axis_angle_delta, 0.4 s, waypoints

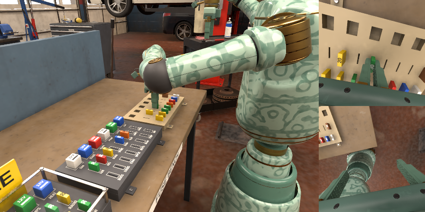R 331 -242 300, 0 0 -100, 0 -100 0, 110. L 487 80 41, 0 0 -100, 0 -100 0, 8. Base. Camera 172 838 427, 33 -84 -43, -93 -36 -1

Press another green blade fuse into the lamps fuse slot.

right position: 0.0 0.1 0.0
left position: 0.1 0.2 3.2; rotation: -0.92 -0.38 -0.05 0.2; gripper: 0.0
base: 0.0 0.0 0.0
